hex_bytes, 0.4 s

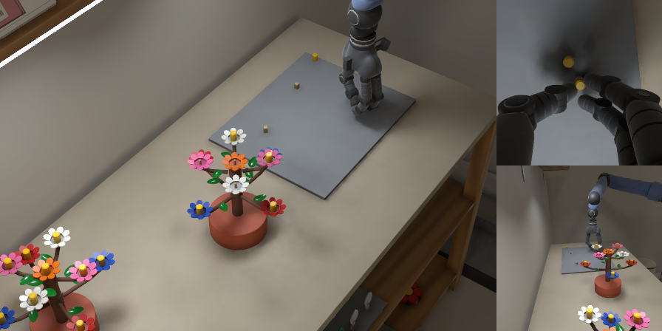R 233 1345 1549, 1 100 -2, 54 -2 -84, 3, tips 0 -14 177, 15 15 179, -15 9 177. Base. Camera 1390, -2 71 70, 100 3 0

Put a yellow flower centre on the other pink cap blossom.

809803720800800800FFF800800800800800800800800800800800800
